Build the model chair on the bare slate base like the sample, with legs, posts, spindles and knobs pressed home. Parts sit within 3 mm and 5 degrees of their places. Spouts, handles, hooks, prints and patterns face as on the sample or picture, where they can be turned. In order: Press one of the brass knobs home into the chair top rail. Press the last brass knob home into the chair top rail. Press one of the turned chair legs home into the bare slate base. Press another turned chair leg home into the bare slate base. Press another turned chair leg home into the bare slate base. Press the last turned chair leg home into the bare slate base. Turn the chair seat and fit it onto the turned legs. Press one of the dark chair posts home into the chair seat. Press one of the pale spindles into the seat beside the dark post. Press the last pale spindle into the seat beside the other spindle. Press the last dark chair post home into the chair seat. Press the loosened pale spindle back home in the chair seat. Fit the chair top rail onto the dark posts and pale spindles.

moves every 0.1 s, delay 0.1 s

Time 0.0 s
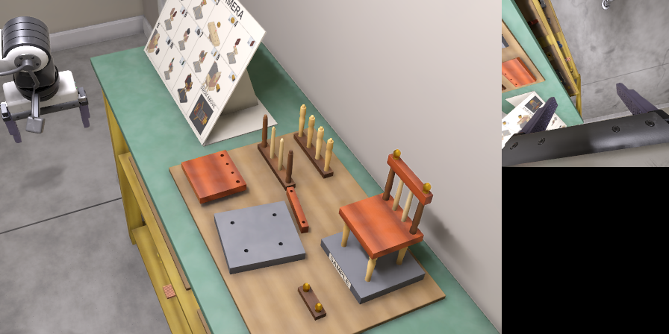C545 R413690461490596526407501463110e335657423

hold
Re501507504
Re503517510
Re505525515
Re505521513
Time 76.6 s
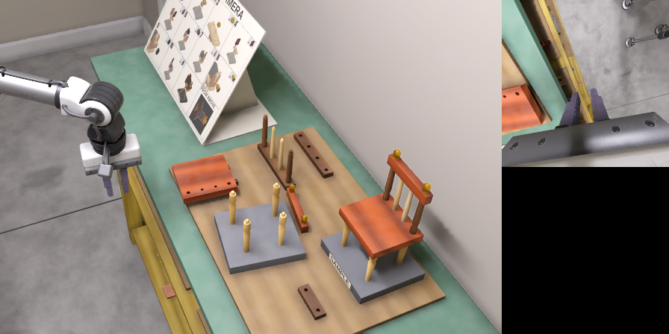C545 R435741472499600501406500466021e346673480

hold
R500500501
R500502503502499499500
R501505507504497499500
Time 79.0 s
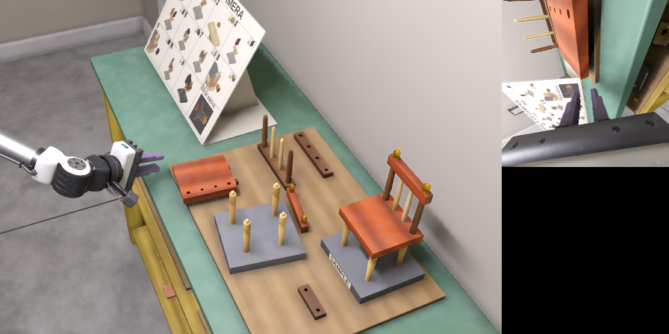C545 R453747501564540566470592473021e333689478

R504491494509509485500e490508496
R502492494509509487500e490507496
R500495491507509489500e491507496
R500498488506510491500e492505497
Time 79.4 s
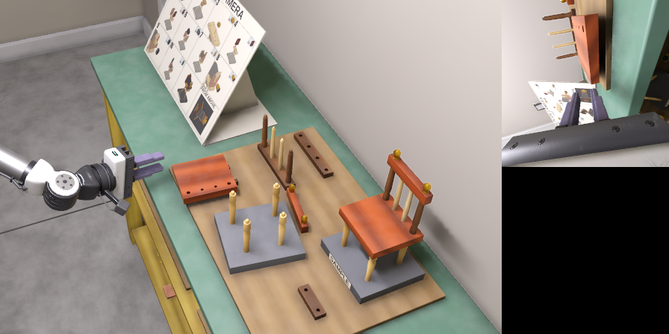C545 R454744498578519560487598487021e329692476

R499499486506511492500e491506496
R498501485505511493500e491506496
R498502484504510494500e492504497
R498504484503510496500e494504497
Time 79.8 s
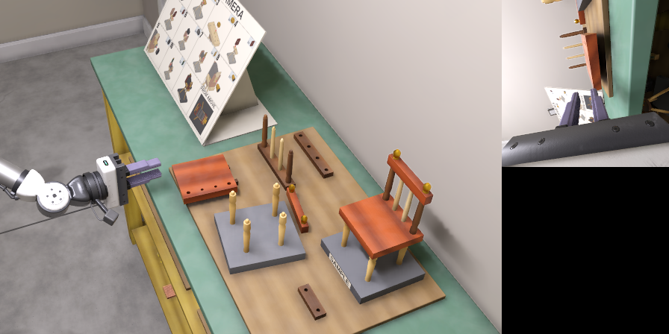C545 R454744492587506549496600495021e326694475

R498504484503509497500e495502498
R497504486503508498500
R497505487502506498500
R498504490501505499500
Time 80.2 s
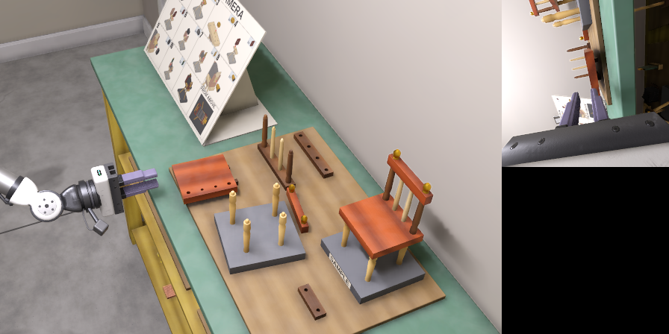C545 R452745486592501538499600499021e324696474

R499503492501504499500
R499502495501503500500
hold
hold
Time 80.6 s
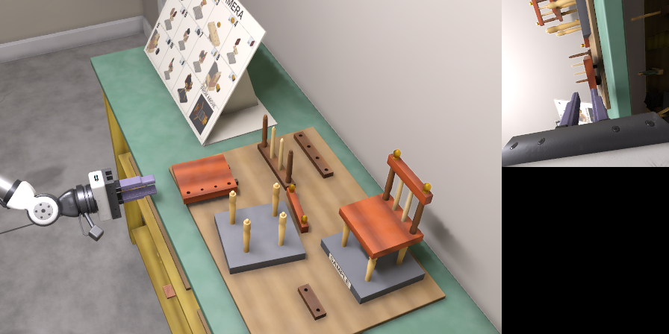C545 R452747483594500533500600500021e322697473

R501500501
R505503502
R511507504e512505504
R517509506e518506506
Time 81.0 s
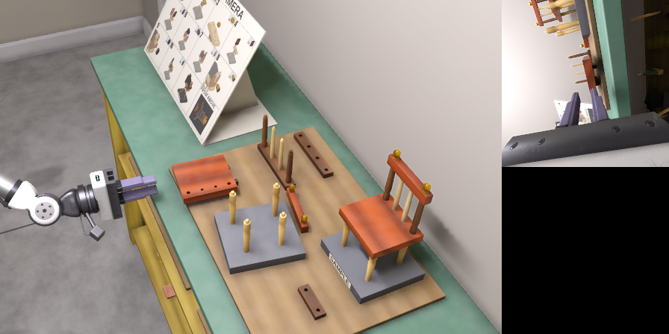C545 R453747483594500533500600500021e323697473

R521509507500501501500
R519506506
R514503505
R508501502
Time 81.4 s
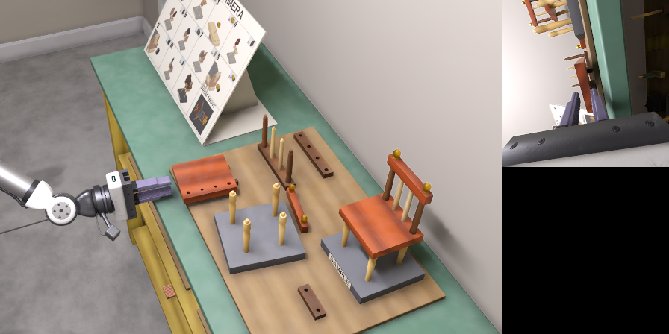C545 R461750486595500533499600501021e330700476

hold
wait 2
R501500501
R503500502
R506500502
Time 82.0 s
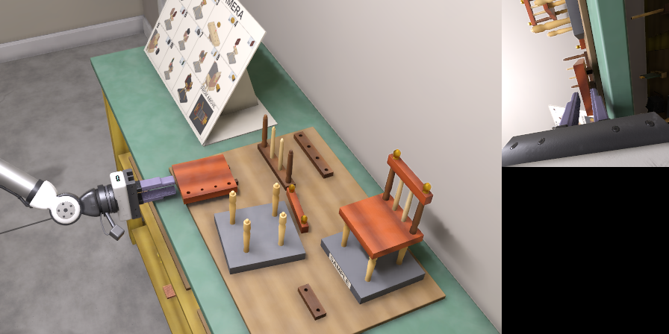C545 R462751486595501533499600501021e332700476

R508500503
R510500503
R510500503
R509500503
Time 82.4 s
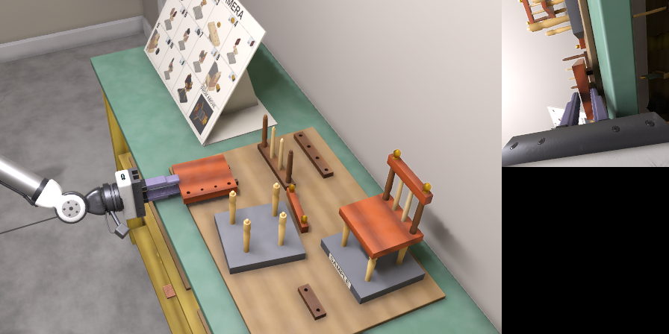C545 R465751487595501533499600501021e334701477

R508500503
R506500502
R504500502
R502500501
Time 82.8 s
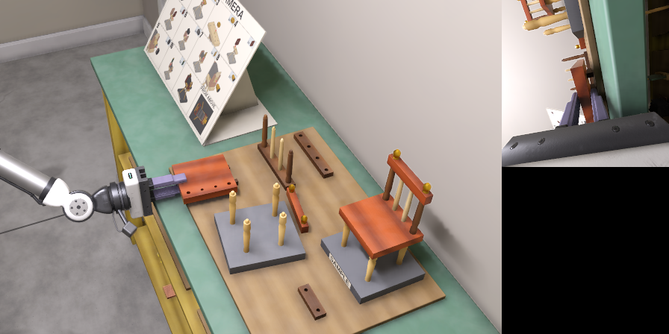C545 R469751488595501533499600501021e337702477

hold
hold
R500500500499500501479
hold
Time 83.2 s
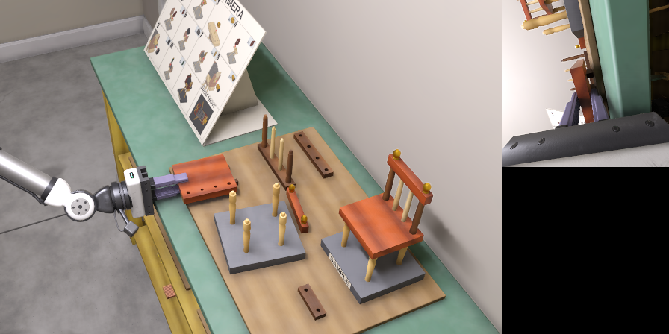C545 R469751489595501533499600501021e338702477

R500500500500500500500
hold
hold
hold
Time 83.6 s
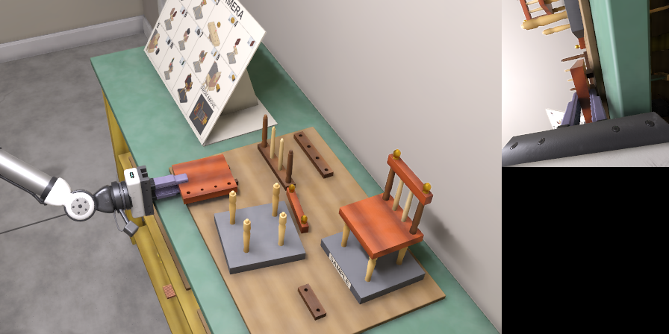C545 R469751489595501533499600500017e338702477

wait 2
R500492500
R501482499e500484503
R503469496e501476504
R507460491500501500500e502471504
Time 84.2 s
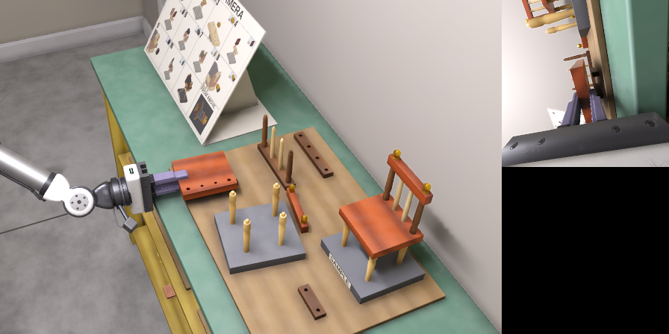C545 R469746488594502533498600500017e337699478

R513455484500502499500e508469504
R519455476e516466506
R524460469501502499500
R528467463500502500500
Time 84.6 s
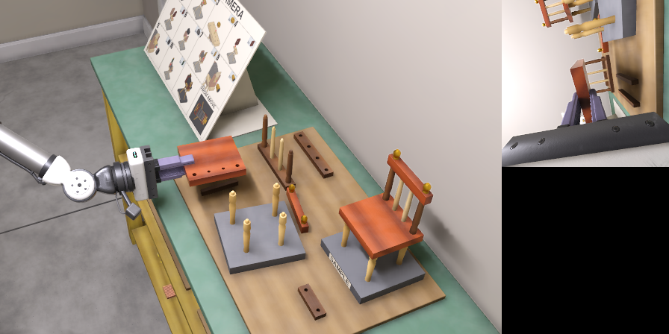C545 R475729481595501531499600500017e341686480

R532471460500502500500
R533477458500502500500e542484502
R534483458e546489500
R533488459500502499500e545496498
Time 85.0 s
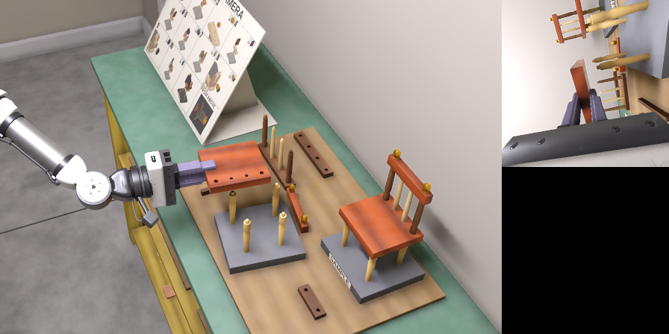C545 R488718465596501529499600500017e355678481

R528498464e540503497
R521505473e533510496
R512513484
R506516492
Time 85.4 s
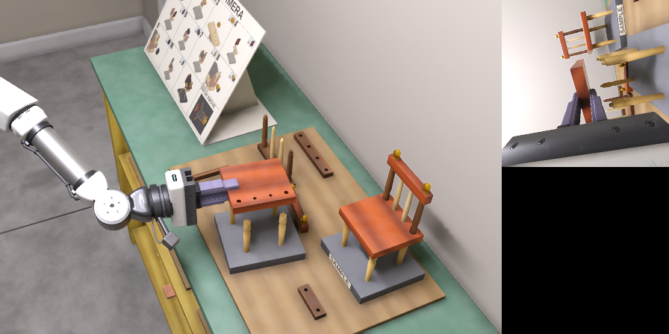C545 R499718452596501527499600500017e372678480

R502511498
hold
R500500500
hold
hold
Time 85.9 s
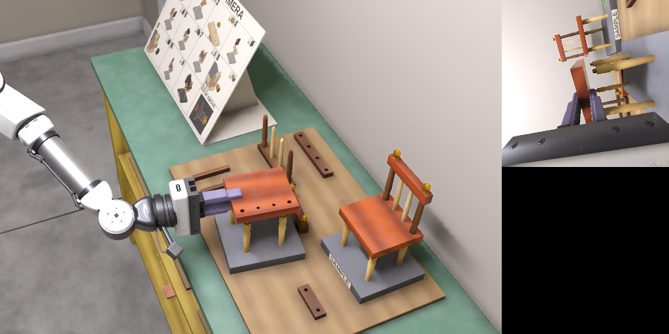C545 R500722451596501527499600500017e375683479

R500502501500501500500
R500505501
R500506501
R500505500
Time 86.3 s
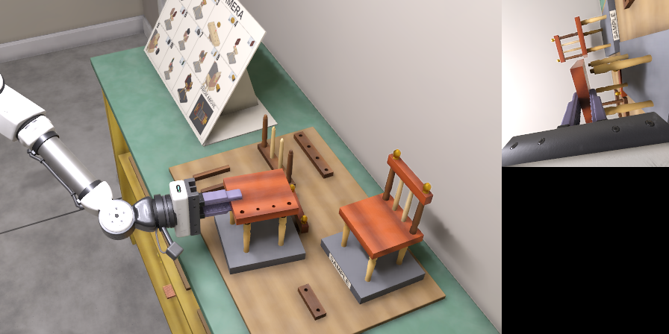C545 R500723451596501526499600500017e374683479

hold
hold
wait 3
R500500500
R500502500
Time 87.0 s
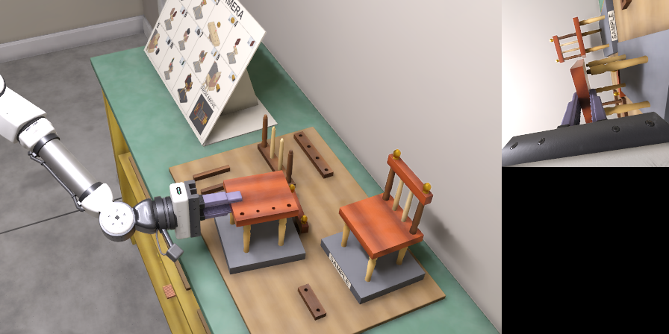C545 R500724451596501526499600500017e375684479

R500504500
R500505500
R500505500
R500505500
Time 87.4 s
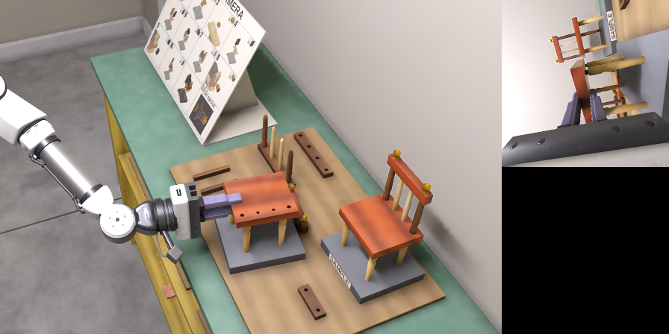C545 R500725451597500526500600500017e375686479

R500506500
hold
hold
hold
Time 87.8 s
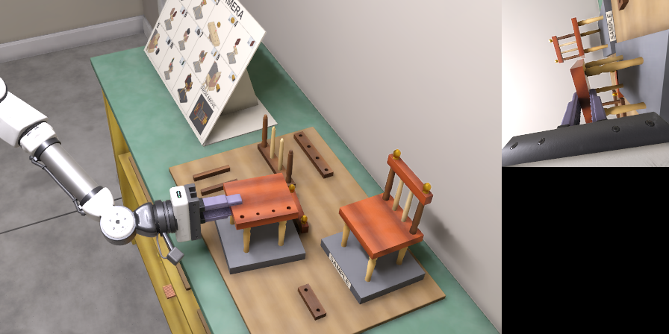C545 R500726451596500526500600501017e375687479

R500504500
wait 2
R500502501
R500500501500500501510
R500500501500500501509
hold
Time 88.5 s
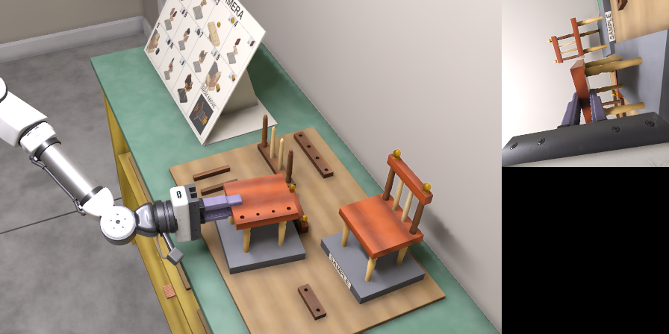C545 R500726451596501526499600500017e375687479

hold
hold
hold
hold
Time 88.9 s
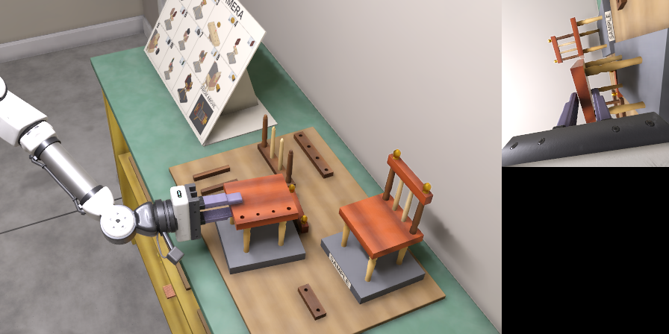C545 R500726451596501526499600500026e375686479

hold
R492499498e496495501
R485499496
R479500494
R479500495
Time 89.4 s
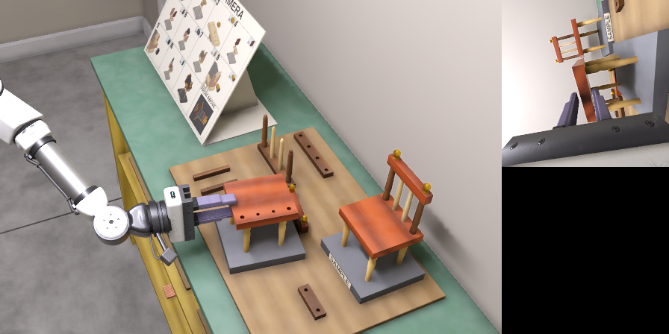C545 R496726450596501526499600500026e373685480

R479498495498499500500
R481495495496498501500
R486491496492495503500
R492487499488492505497
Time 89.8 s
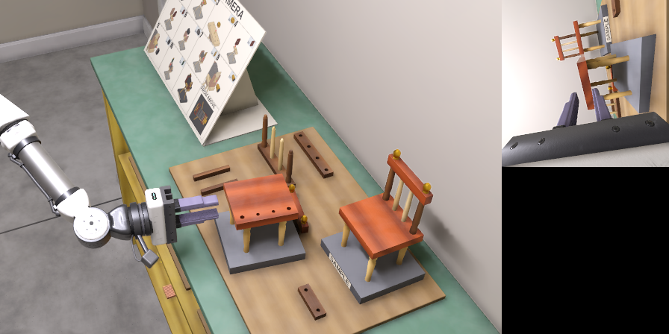C545 R488725448596503528498600496026e367685481

R500485500484489506500e511484498
R505486501481488506500e516485497
R510488501479486507500
R513490502477485508500
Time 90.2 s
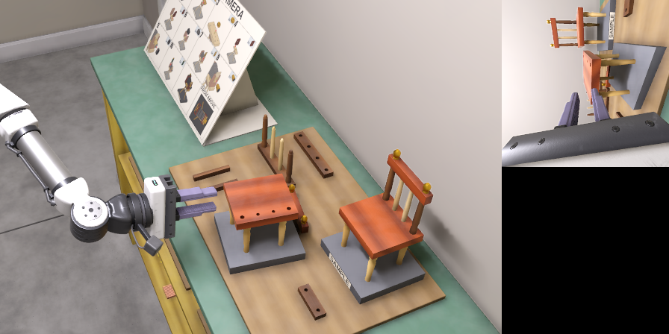C545 R488719448590518540493596473023e369679480

R516492502475484509500
R516494501474483509500
R516496499473482509500
R517498498473482509500
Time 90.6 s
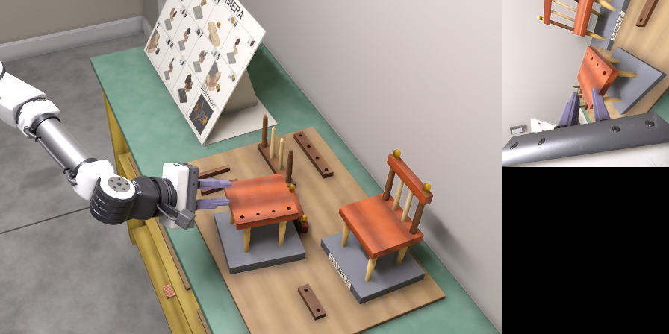C545 R494716449576544548493579440023e379678478

R517498498473483509500e530504490
R517499498474483508500e529502489
R518499498474483508500
R519500497474483508500
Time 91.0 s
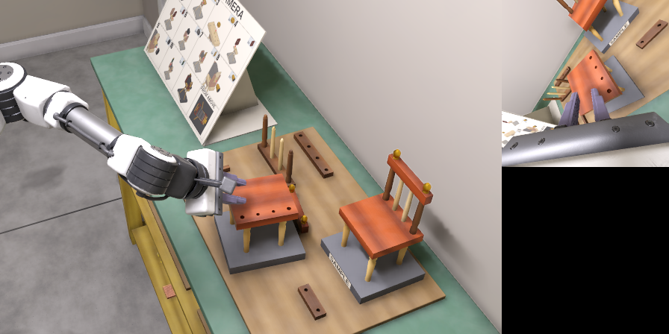C545 R501715448558569544504551414023e392679474

R519500496475484507500
R519501496477485506500
R518502497479487506500
R517505497481488505500
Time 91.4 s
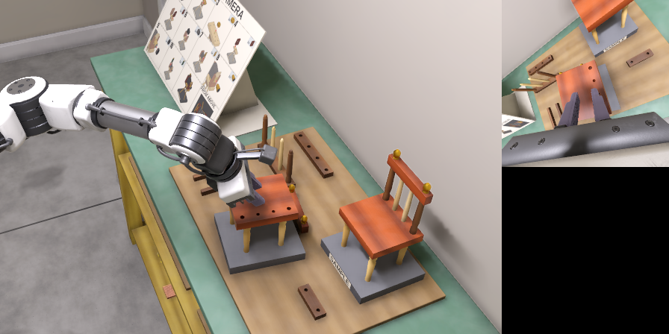C545 R509715447542586527521520404023e403683469

R514509497484490504500
R510512497488492503500
R505509499493495502500
hold
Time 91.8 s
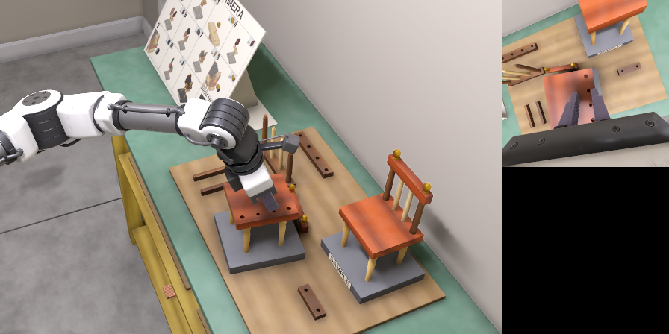C545 R514719446534593514533502406023e410686464

R500500500
R500500499500500500500
R500500500
B502502500
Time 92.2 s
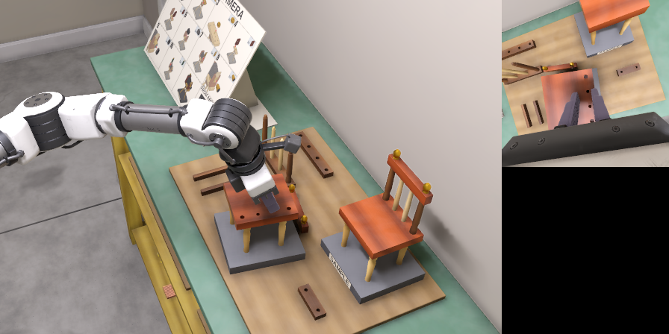C545 R514719446534593513534501406023e411687463

B507507500
B513516500
B520525500
B525532499
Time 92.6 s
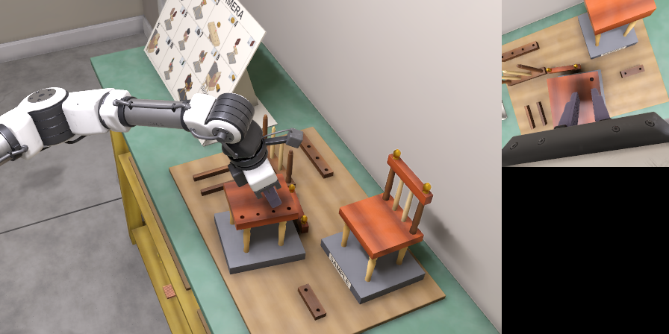C545 R516719450534593513534501406023e412687467

B530536499
B532539499
B534541499
B533540499
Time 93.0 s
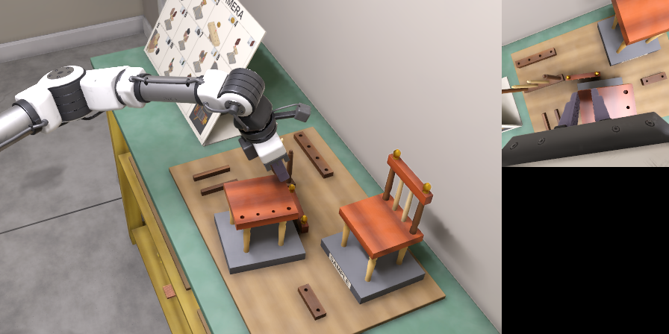C545 R520719469534593513534501406023e416687484

B530537500
B525532500
B520525500
B514517499
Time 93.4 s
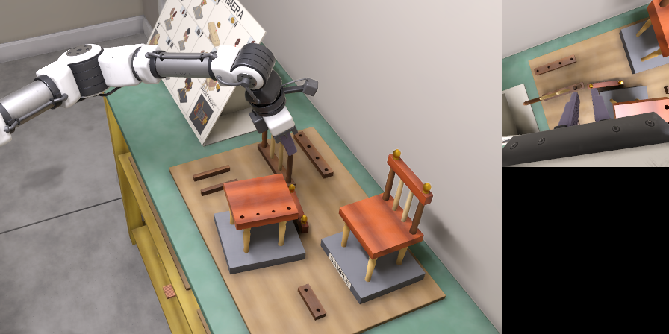C545 R525719487534593513533501406023e421687503

B508509500
hold
hold
hold
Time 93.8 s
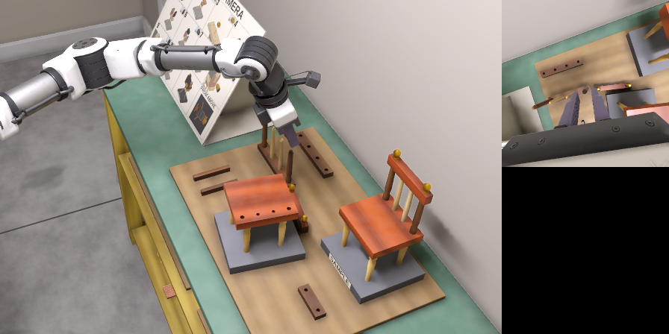C545 R526719491534593513533501406023e422687509

hold
hold
R501506503
R502513505
R503522507500499500500
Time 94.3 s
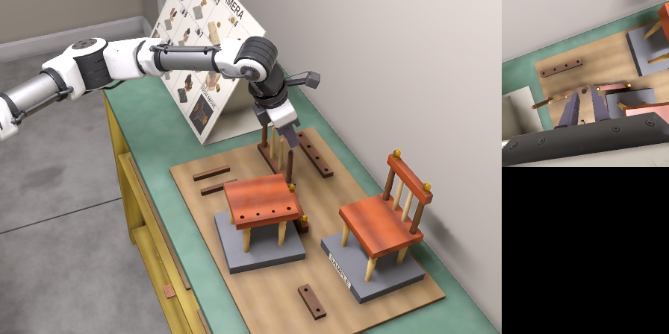C545 R526720491534593513533501406023e422687509

R504526506
R505528504
R505529502e498514499
R504529501e499511499
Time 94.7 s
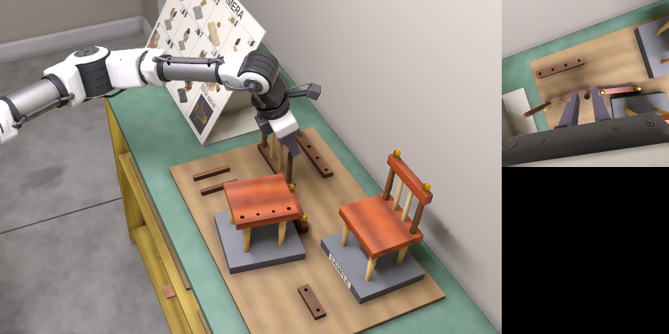C545 R527729494534593513534501406023e422693509

R503527501
R502521501
R501515500
R500508500
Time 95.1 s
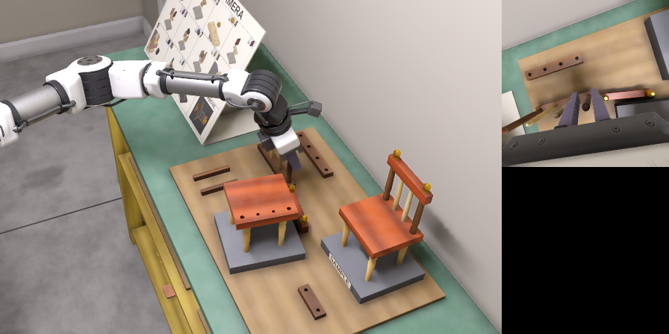C545 R529740494534593513534501406023e422697508

hold
hold
R500500500500500499477
hold
